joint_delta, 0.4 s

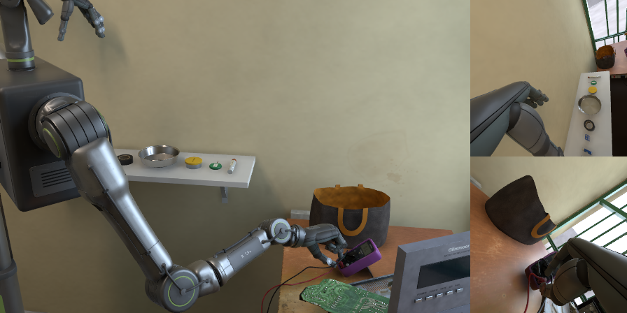R joints 15 19 87 -13 -39 12, 741 -449 64, 43 -37 -82, 89 3 45, 6, tips 18 39 148, 19 73 149, 7 52 88, -12 48 78, -25 47 71. L joints 47 129 134 123 -73 48, 339 368 661, 0 0 -100, -100 0 0, 114, tips 18 13 147, 25 -124 148, 5 -124 149, -15 -125 145, -33 -123 122. Torso joints 793. Camera -229 -1247 889, 55 74 -38, 80 -60 0

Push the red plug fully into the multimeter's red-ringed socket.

R454539472613689507501t500500500i500500500m500500500r500500500l500500500 L499500500499500500500
